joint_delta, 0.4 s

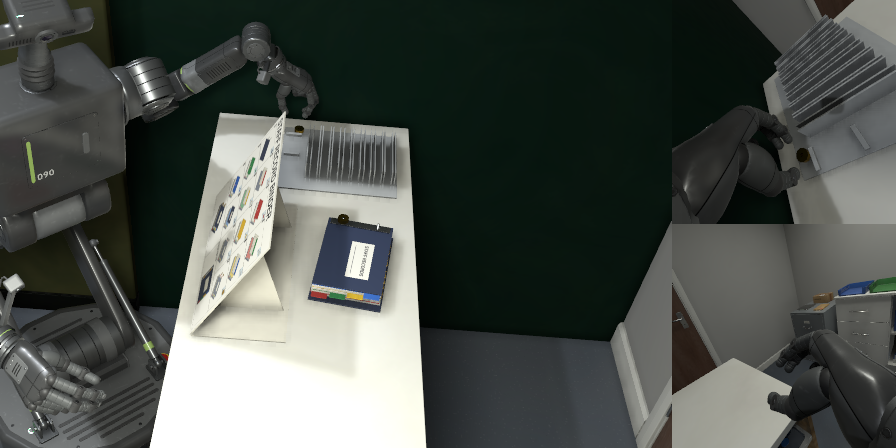R joints 96 67 -99 112 14 -24 132, 587 -207 202, 46 71 -53, 89 -35 29, 35, tips 15 22 124, 24 72 125, 7 72 125, -10 40 66, -21 39 60. L joints -39 20 94 123 53 -91 1, 31 638 77, -7 5 -100, -59 -81 1, 33, tips 15 -23 124, 24 -71 125, 7 -71 125, -10 -41 66, -21 -40 59. Torso joints 233. Base. Camera 1427 -524 1383, -53 51 -68, 63 77 9

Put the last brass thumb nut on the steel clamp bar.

R500500500500500500500499t500500500i500500500m500500500r500500499l500500500 L524485461461478550475499t500501500i500499500l500500500 B500500500
